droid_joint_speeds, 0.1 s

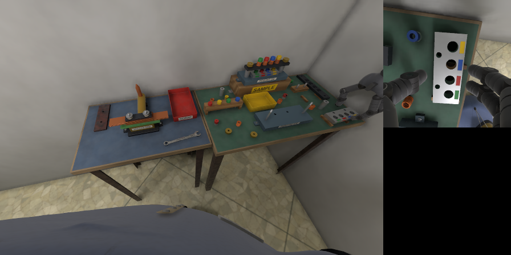R joints 124 55 -136 91 -73 18 -91, 779 -569 61, 1 -1 -100, -85 -53 0, 68, tips 0 -46 176, 15 44 178, -15 44 178. Torso joints 549. Base. Camera 127 12 556, 57 16 -80, 27 -96 -1

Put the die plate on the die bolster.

[-0.02, 0.01, 0.00, 0.01, 0.02, -0.02, 0.00, 0.55, 0.000, 0.000, 0.000, 0.000, 0.000, 0.000, 0.000, 0.000, 0.000, 0.000, 0.000, 0.000, 0.00]
